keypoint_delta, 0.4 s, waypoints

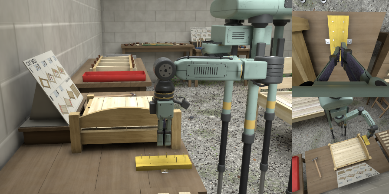R 58 392 880, 0 100 -1, 8 -1 -100, 2. Base. Camera 489, 0 26 96, 100 1 0

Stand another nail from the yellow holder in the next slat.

R461388536500499498500499507
